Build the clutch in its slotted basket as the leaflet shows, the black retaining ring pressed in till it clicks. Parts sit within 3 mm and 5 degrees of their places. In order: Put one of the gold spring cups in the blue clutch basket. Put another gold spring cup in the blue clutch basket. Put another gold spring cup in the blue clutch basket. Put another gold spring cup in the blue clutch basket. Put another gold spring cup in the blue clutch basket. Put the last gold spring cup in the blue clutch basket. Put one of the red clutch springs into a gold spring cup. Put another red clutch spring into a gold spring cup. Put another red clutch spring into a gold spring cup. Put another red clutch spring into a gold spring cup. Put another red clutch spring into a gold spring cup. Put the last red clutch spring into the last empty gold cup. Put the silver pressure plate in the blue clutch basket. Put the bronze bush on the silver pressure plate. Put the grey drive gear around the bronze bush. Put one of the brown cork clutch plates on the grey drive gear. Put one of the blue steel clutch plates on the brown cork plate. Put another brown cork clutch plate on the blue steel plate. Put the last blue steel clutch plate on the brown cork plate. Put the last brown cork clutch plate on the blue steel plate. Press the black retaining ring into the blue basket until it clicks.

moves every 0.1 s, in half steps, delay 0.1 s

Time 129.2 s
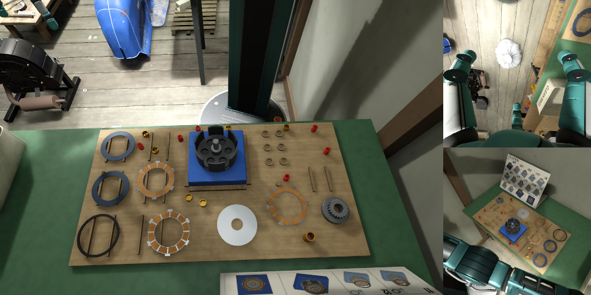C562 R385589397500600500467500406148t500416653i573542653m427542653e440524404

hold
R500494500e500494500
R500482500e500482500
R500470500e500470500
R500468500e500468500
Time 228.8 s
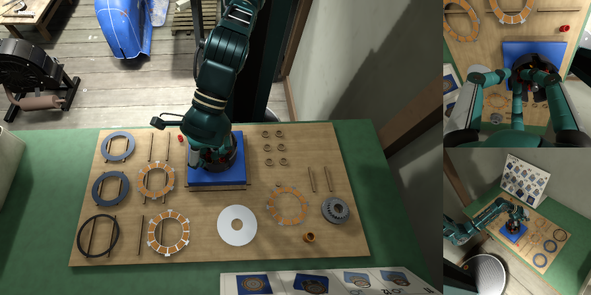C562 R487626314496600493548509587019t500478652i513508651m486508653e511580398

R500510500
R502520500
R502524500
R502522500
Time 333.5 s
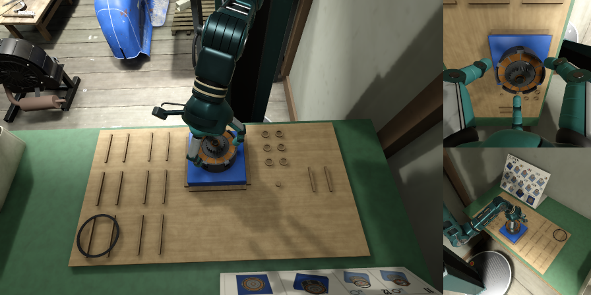C562 R488622320500600500548500588101t500442652i552530653m450529653e510581399

R415472438500514500500
R411480435500520502500
R409484436500524502500
R411486437500524502500
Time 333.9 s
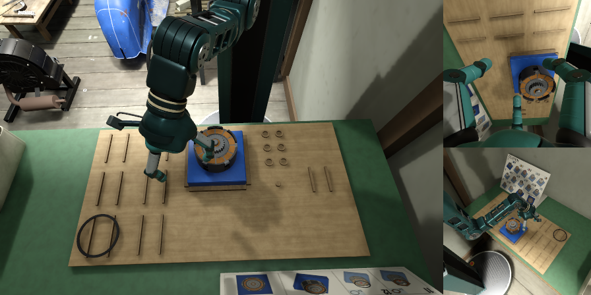C562 R470616308500600500557500582099t500442652i550529652m450529653e505580382

R411486437500526502500
R411486435500524502500
R411486435498522500500
R411486435498516500500
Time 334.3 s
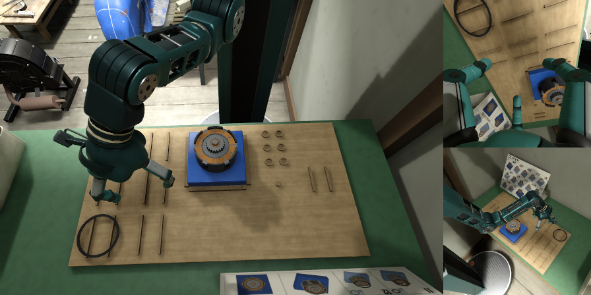C562 R451614295500600501571499571099t500442652i550529652m450529653e494575365

R409486438500510502500
R411486437
R416490440
R425494446
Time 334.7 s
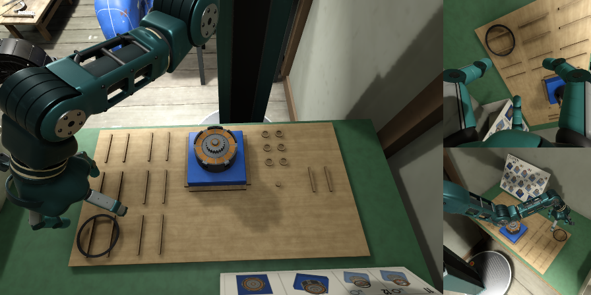C562 R432611282500600501575499566099t500442652i550529652m450529653e482563350

R442500459
R461504469
R480506484
hold
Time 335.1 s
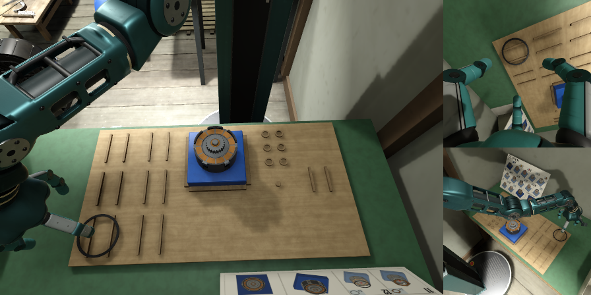C562 R422611274500600501575499566099t500442652i550529652m450529653e472550340

R502502500498500500500
hold
hold
R500508500e500510502
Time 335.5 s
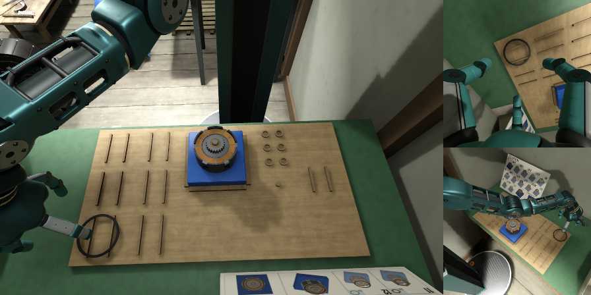C562 R421611274500600500575500566099t500442652i550529652m450529653e471549339

R500520500e500524502
R500536502e500540502
R500548500e500546500
R500558500e500546500
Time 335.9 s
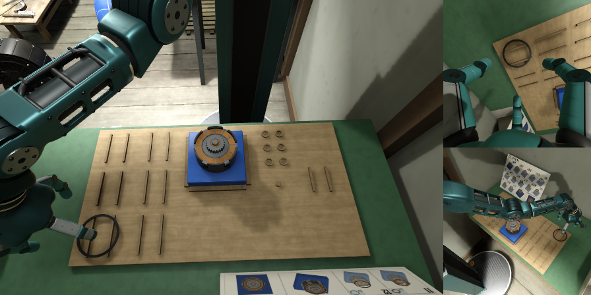C562 R421617274500600500575500566099t500442652i550529652m450529653e472553339

R500554500e500544500
R500546500e500544500
R500544500e500544500
R500542500e500544500
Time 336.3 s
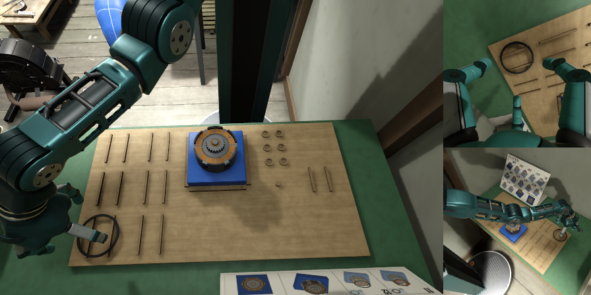C562 R421628274500600500575500566099t500442652i550529652m450529653e471563339

R500542500e500544500
R500542500e500544500
R500544500e500544500
R500538500e500546500
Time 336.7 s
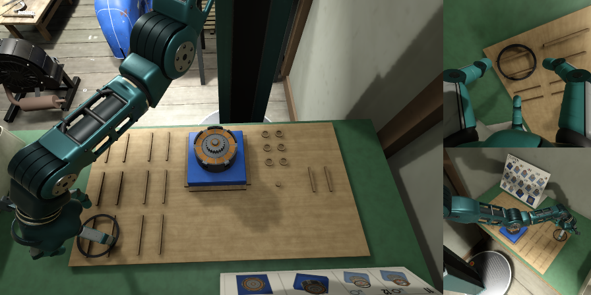C562 R421637274500600500575500566099t500442652i550529652m450529653e471572339

R500526500e502542502
hold
hold
hold
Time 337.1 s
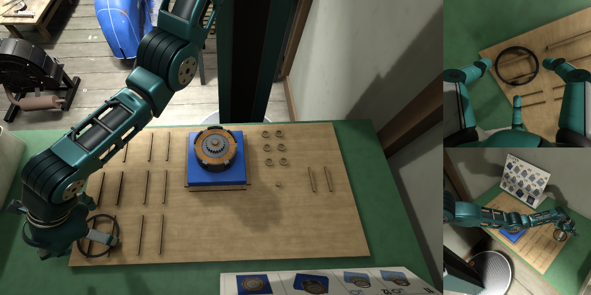C562 R421641274500600500575500566099t500442652i550529652m450529653e472580340

hold
hold
R500512498
R498522498
R498528498
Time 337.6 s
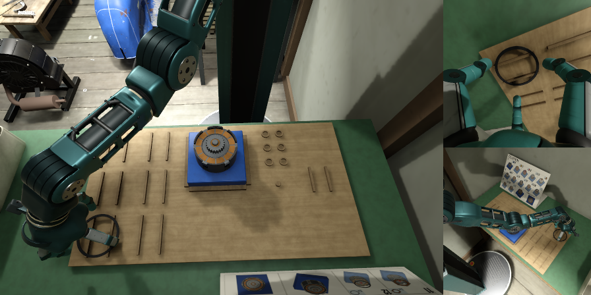C562 R421642274500600500575500566099t500442652i550529652m450529653e471579339

R498526500
R500522500
R500518500
R500510500
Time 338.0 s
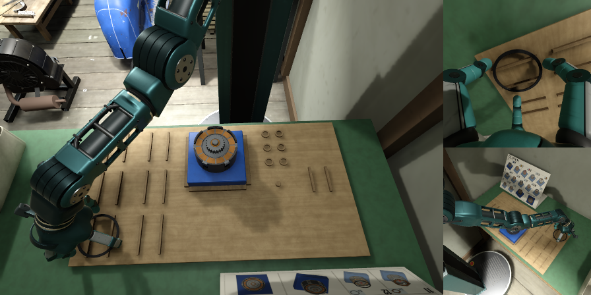C562 R421647273500600500575500566099t500442652i550529652m450529653e471577338

hold
hold
Rt500501500i497498500m502499500
Rt500507500i492496500m507496500
Rt500511500i489494500m510494500
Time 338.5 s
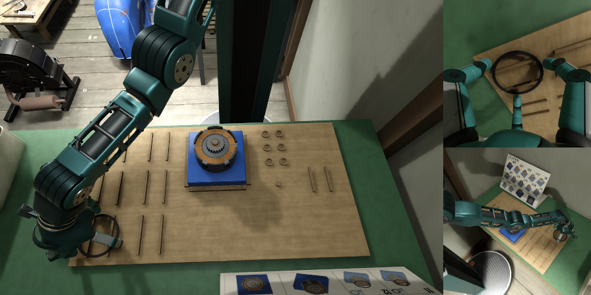C562 R420648273500600500575500566098t500442652i550529652m450529653e470577338

Rt500511500i490494500m510494500
R500500500502500498500t500499500i496497500m498501500
Rt500499500i499499500m501500500
R500504500t500505499i492495499m508496499
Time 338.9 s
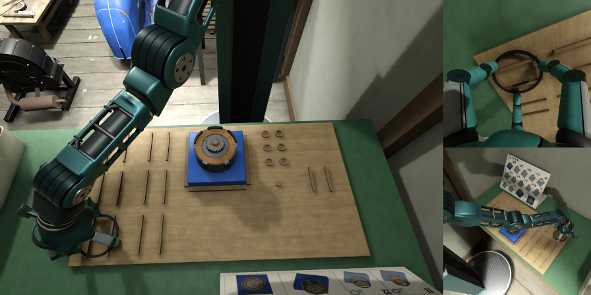C562 R421648274500600501575499566081t500452652i543525653m457525653e470576338

Rt500514498i484491497m517490497
Rt500517497i479488495m522487495
hold
hold
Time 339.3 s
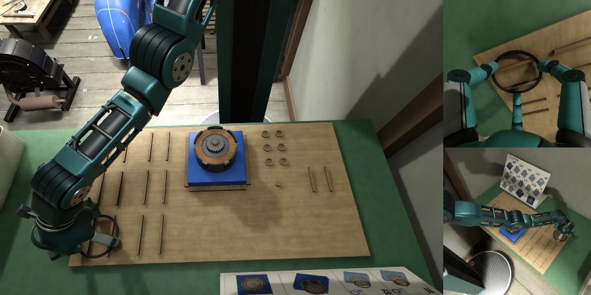C562 R420648273501600501575499566079t500454652i542524652m457525653e470576338

hold
R500498500
R500486500e502486502
R500470500e502470502
R500460500e502460502
R500468502e502466500
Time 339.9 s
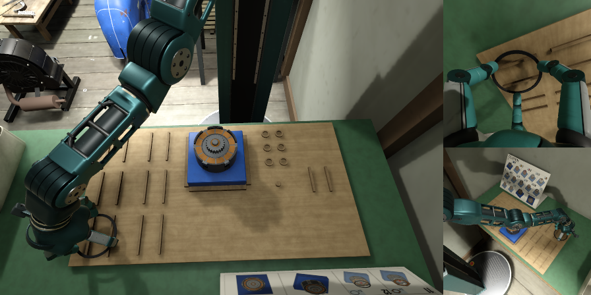C562 R420644273501600501575499566079t500454652i542524652m457525653e470573338

Re500480500
R500496500
hold
hold
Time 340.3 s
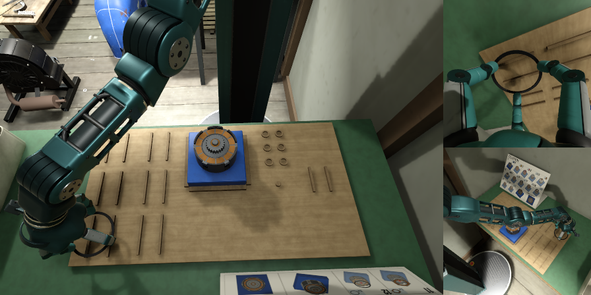C562 R421641274501600501575499566079t500454652i542524652m457525653e470569338

hold
hold
R500490500e502490500
R500476500e502476500
R500460500e502466502
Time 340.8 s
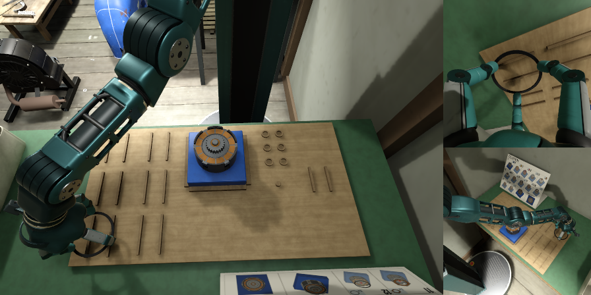C562 R421640274501600501575499566079t500454652i542524652m457525653e470568338

R500448500e503464503
R500450500e503464503
R500456500e502464502
R500466502e502462502
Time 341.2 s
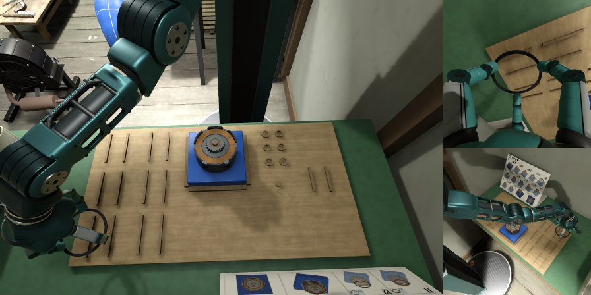C562 R420631273501600501575499566079t500454652i542524652m457525653e470561338

R500464500e500460500
R500464500e500460500
R500460500e502462500
R500466500e500460500
